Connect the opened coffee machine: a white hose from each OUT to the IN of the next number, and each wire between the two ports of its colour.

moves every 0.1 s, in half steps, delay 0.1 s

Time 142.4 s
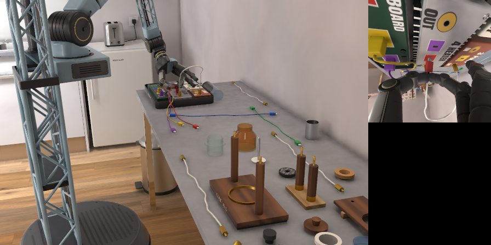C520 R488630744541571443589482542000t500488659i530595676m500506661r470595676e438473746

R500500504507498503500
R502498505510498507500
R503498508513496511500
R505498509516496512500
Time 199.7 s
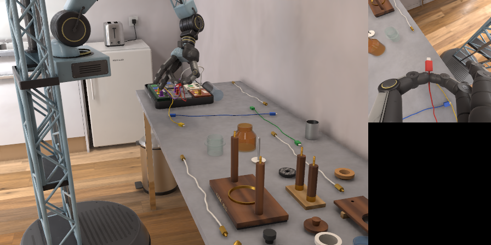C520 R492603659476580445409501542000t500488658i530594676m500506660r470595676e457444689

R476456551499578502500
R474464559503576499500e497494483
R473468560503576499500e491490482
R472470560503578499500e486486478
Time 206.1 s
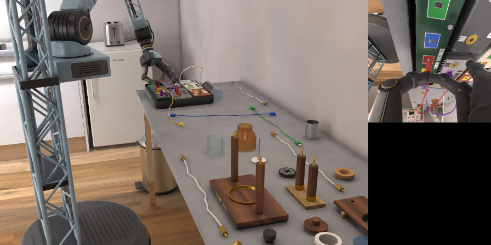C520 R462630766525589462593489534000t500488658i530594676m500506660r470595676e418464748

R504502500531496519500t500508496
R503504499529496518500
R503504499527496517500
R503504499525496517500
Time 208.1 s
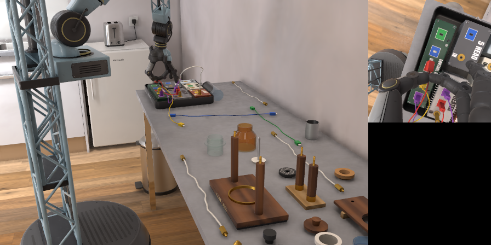C520 R463625767486598515584504555000t500488658i530594676m500506661r470595676e466457700

R499496502490448497500e518520504
R498496504490450497500
R502498501489450495500
R499498502491450491500
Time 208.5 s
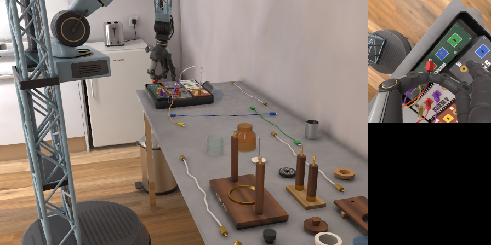C520 R463624768484599502558508581000t500488658i530594676m500506661r470595676e470461700

R496498503491450487500
R496498500492450485500
R497500501492450485500
R495500502495452482500
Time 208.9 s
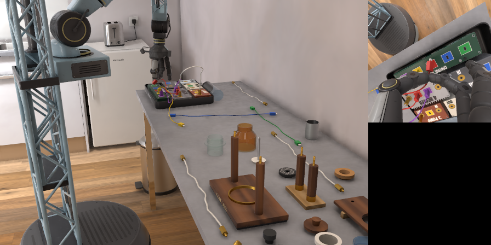C520 R463624768493599492527510596000t500488658i530594676m500506661r470595676e467461707

R494500504497456479500e452484539
R488500506500466471500e440478542
R485500508504478464500e431478547
R482500509509488462500e431480547
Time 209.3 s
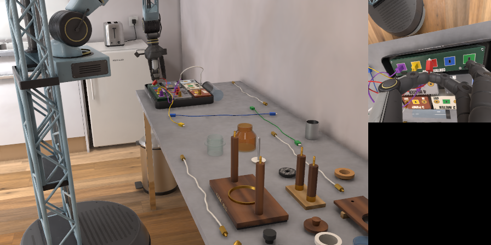C520 R462624768510599489498511599000t500488658i530594676m500506661r470595676e458458714

R482500509515494465500e429484546
R486502507518496467500e427486547
R488502503520496472500
R493502501521498479500
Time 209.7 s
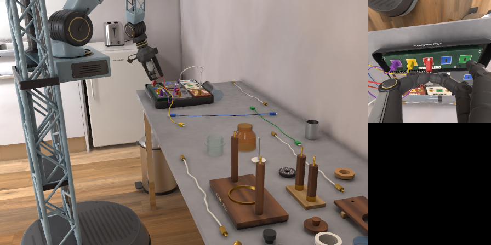C520 R459625770535594499493503600000t500488658i530594676m500506661r470595676e444455723

R496504498519500487500
R499504497514502493500
R498502499508500497500
hold
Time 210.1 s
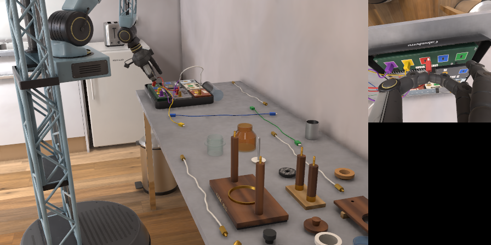C520 R458625771544589511492491599000t500488658i530594676m500506661r470595676e439454727

hold
hold
hold
R504504491505502489500
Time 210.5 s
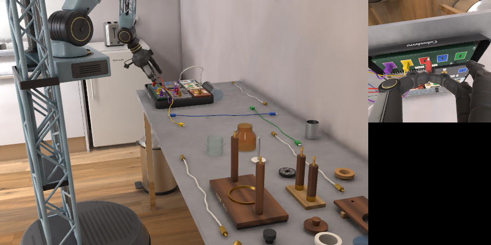C520 R458625771545589513492490599000t500488658i530594676m500506661r470595676e440454727

R508508484512504479500
R507512481517504473500
R509512482517504473500
R509510486512504479500
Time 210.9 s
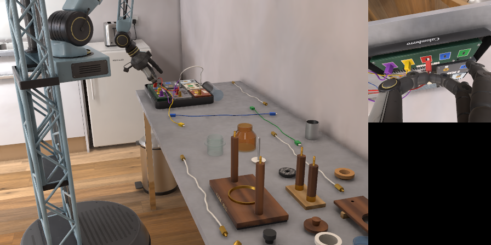C520 R460626768555582517493484598000t500488658i530594676m500506661r470595676e441458731

R510508494506502487500
R511508501
R511508501
R506506501
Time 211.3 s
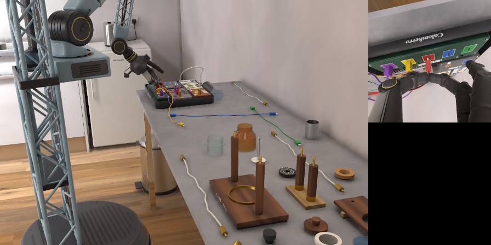C520 R462628767563575521492479597000t500488658i530594676m500506661r470595676e442464736

R502504501
R500504500
R500504500
R499502502497500505500
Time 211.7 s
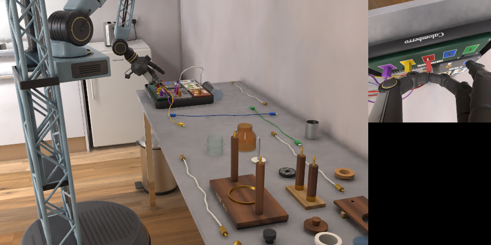C520 R463629767563575521492479597000t500488658i530594676m500506661r470595676e443465736

R496500503494498513500
R496500505490496522500
R495500506487494527500
R497500507491496520500
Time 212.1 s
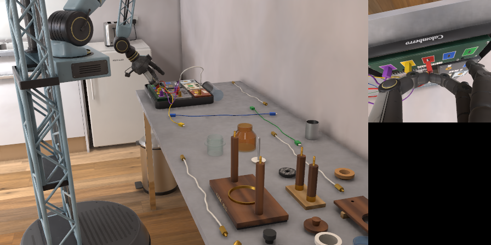C520 R462629768557580519492482598000t500488658i530594676m500506661r470595676e444462733

hold
hold
hold
Rt500507496m500489494
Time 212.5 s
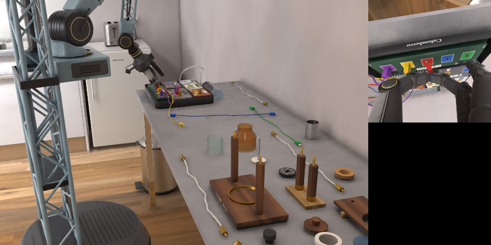C520 R461629769549586516492486599000t500488658i530594676m500506661r470595676e443459729

R501504498t500506497m500491495
R500508496t500505497m500492496
R501512494t500504497m500493496
R501516494t500504498i500502500m500494497r500501500
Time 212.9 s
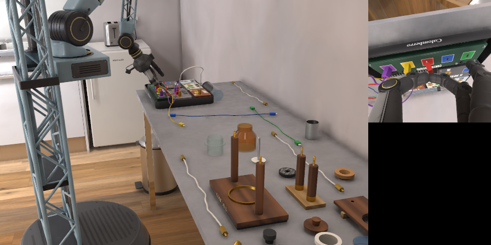C520 R461630768549586516492486599000t500488658i530594676m500506660r470595676e444459729

R502518496t500503499i500504499r500504499
R503522499i500505497m500494498r500506497
R504524500i500506497m500494499r500506497
R504528500i500507496r500506496
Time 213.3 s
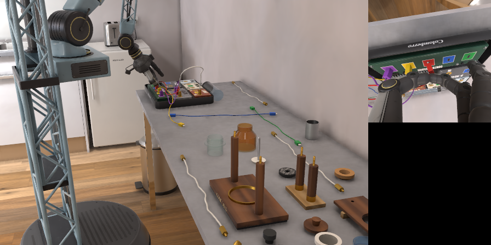C520 R461630768549586517492486599000t500489656i530598675m500508659r470598675e445460730

R505530498t500501501i500506497m500494500r500506497
R502500501i500505497r500505497
Ri500504498r500504498
Ri500503498r500503498
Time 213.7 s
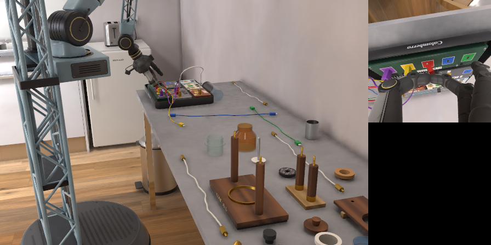C520 R461630768549586516492486599000t500489656i530605671m500508658r470606671e444460730

hold
Ri500501499
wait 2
R501500498i500501500r500501500
R501496498
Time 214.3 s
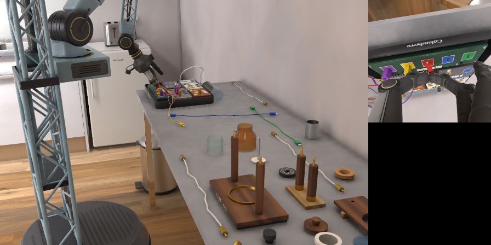C520 R461630768549586516492486599000t500488658i530608669m500507660r470608669e444460730

R501494498i500501500r500501499
R500494500
R500496500i500501499
Ri500502498
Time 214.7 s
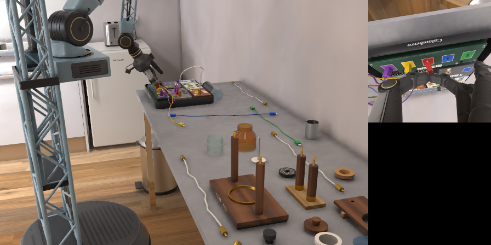C520 R461629768549586516492486599000t500488658i530610669m500507660r470609669e444459729

Ri500501499
hold
Ri500499500
R500502500
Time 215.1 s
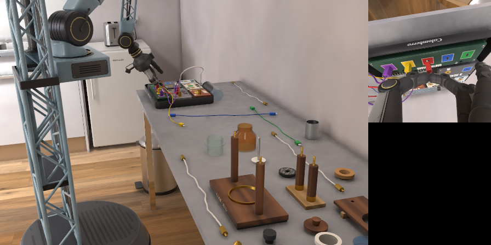C520 R461629768549586516492486599000t500488658i530611667m500506660r470610668e444459729

R500508500
R500514500
R501516498
R503516499
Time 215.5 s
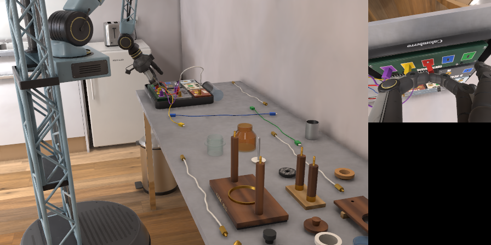C520 R461630768549586516492486599000t500488658i530610668m500507660r470610668e444460730

R503520499
R503524499
R504526500m500496500
R504524502
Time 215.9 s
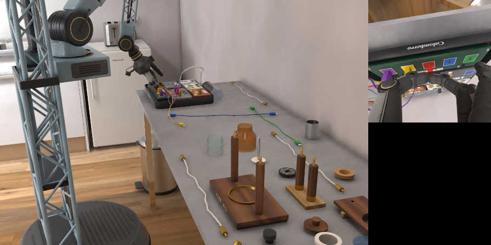C520 R461633768549585516492486599000t500487658i530610668m500506657r470610668e446462731

R501522503
hold
hold
hold
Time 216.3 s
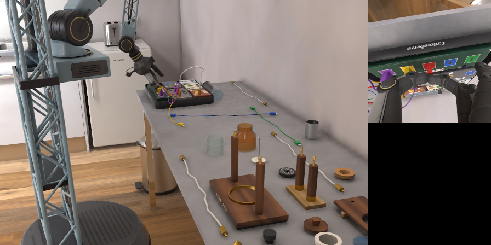C520 R462633768549585516492486599000t500486658i530610668m500505655r470610668e447463731

hold
hold
R500506500
R500496500
R500492500
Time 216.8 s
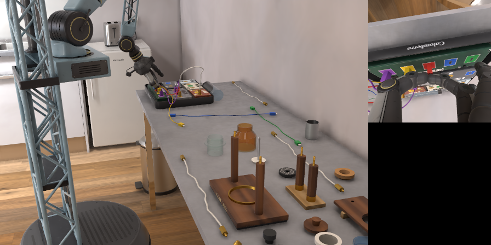C520 R462633768549586516492486599000t500486659i530610668m500505657r470610668e446463731

R500494500
R500498500
hold
hold
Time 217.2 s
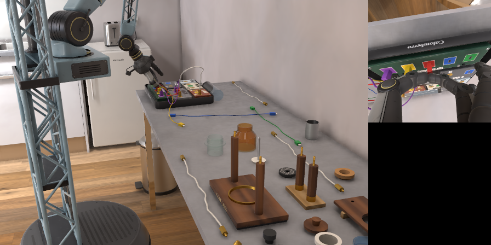C520 R461632768549586516492486599000t500486659i530610668m500505658r470610668e446461730

Rt500503498i500502499m500499500r500502499
Rt500498498i500507496m500506501r500507495
Rt500493498i500510493m500513501r500511492
Rt500492499i500511491m500515502r500512491
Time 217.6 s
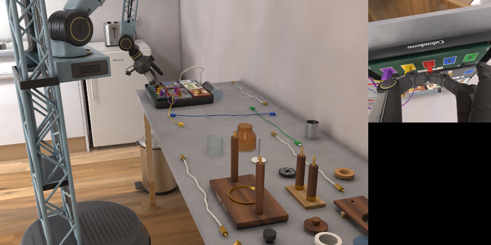C520 R461632768549586516492486599000t500485659i530615665m500507658r470614665e446461730

Rt500493500i500508493m500515502
Rm500508501r500504496
Rm500502500
Rm500499500r500501499
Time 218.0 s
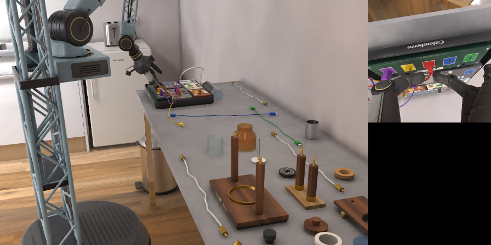C520 R462632768549586516492486599021t500478658i530624657m500522660r470623658e446461730

R489494499
R469484496
R453464495
R453438495
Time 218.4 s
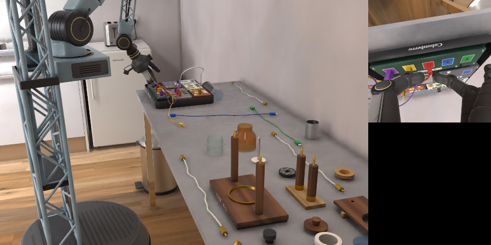C520 R457630767549586516492486599020t500477658i530624657m500521660r470625657e444460730

R466416497499498502500
R483404494501496503500
R499400493500494504500
R512410488498488508500
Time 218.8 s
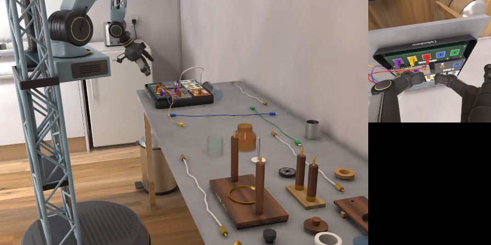C520 R452612767548586518490485598020t500477658i530624657m500521660r470625657e433446720

R525424485497480510500
R536434480497476512500e459446409
R535446479497478512500e457456428
R524462483497482510500e469472450
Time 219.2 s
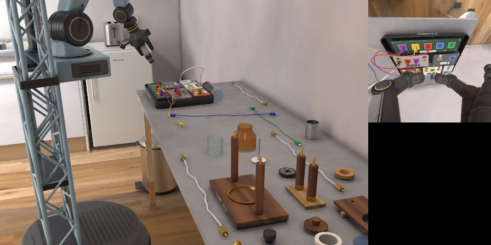C520 R457597763539589522477486596020t500477658i530624657m500521660r470625657e423432700

R518478486497486505500
R516484485497490505500
R514484485497490505500e502492468
R514484485497490505500e507492466
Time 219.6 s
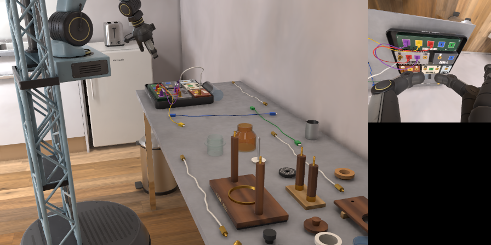C520 R460592760533591524469486594020t500477658i530624657m500521660r470625657e418428692

R516484485497490505500e512494466
R515484487497488505500
R513482486497488505500
R514484485497488505500
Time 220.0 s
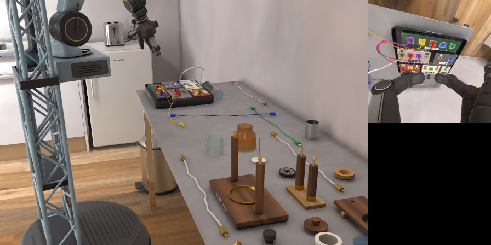C520 R463589757528593525461487591020t500477658i530624657m500521660r470625657e420426684

R514484485497490505500e515496463
R513488482497488505500e515498465
R510490478497486505500e518500462
R510494474497486505500e523502462
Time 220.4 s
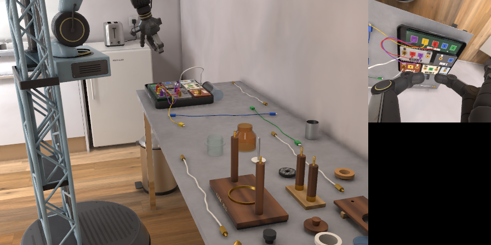C520 R465586754522594525455487588020t500477658i530624657m500521660r470625657e423425677

R511496472497486507500e523502462
R511498472497486507500e523504462
R509496471495486506500e523504462
R509494471496488505500e520504463
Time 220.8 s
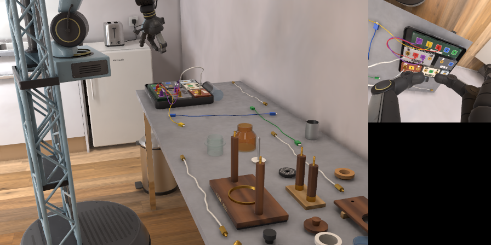C520 R467585748516596525447487584020t500477658i530624657m500521660r470625657e427426669

R510494474496488505500e519504465
R510496474497486505500e518504467
R513496464495482506500e517504464
R514498447491476509500e518506458
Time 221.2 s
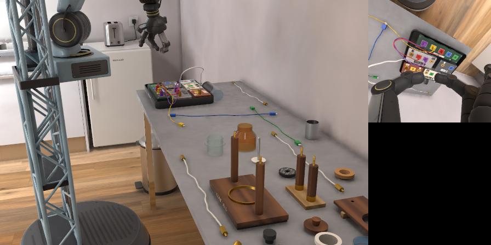C520 R469583742510597524439487578020t500477658i530624657m500521660r470625657e431426662

R517500433490472511500e519508456
R519502427489470513500e516506461
R523514414485460513500e534516461
R528530394478448514500
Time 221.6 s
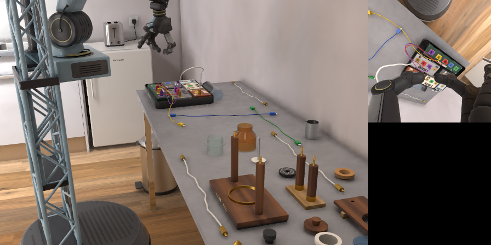C520 R472584729498598518425487565020t500477658i530624657m500521660r470625657e434427653

R533554385473442514500
R531574389470440512500
R526588399467440509500
R526594404467442504500
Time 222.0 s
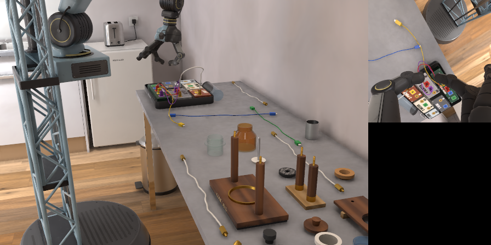C520 R478595706486599497406487532020t500477658i530624657m500521660r470625657e449435645

R525596406468444502500
R523596405468442498500
R522594408469444494500
R520590412470446492500e565556560
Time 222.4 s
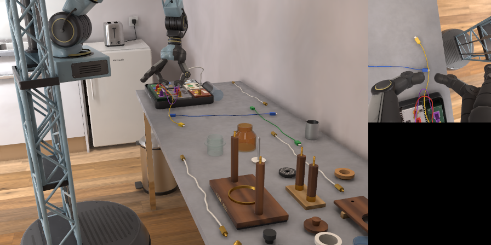C520 R483615685490595472401488494020t500477658i530624657m500521660r470625657e467447650

R520582416473448492500e561558558
R518576425477452489500e555558557
R513562440481462489500e545552550
R509544458486472491500e536544537
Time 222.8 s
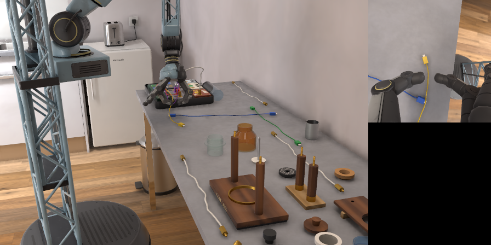C520 R487631668507589456408489463020t500477658i530624657m500521660r470625657e480459660

R508526475490482493500e524530525
R505514485494490495500e515518516
R501508494497494496500
hold
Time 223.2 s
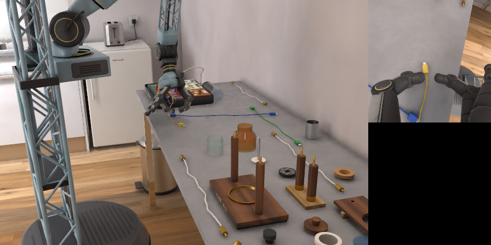C520 R488637663515586452412490453020t500477658i530624657m500521660r470625657e485466664

hold
R500500500
hold
R501510503
R501528507
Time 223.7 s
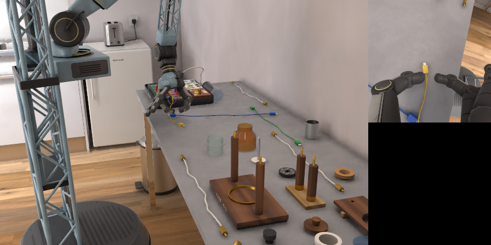C520 R488637663516586452413490453020t500477658i530624657m500521660r470625657e485466665

R500542509
R499544506
R501532503
R502516501
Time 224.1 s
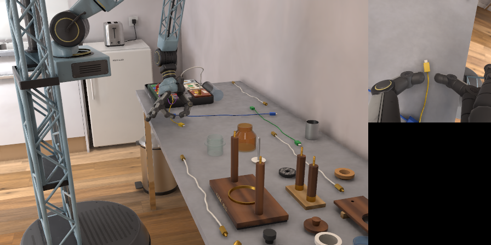C520 R488644664516586452413490453020t500477658i530624657m500521660r470625657e490473668

hold
hold
hold
R500502500
R499506502500498500500
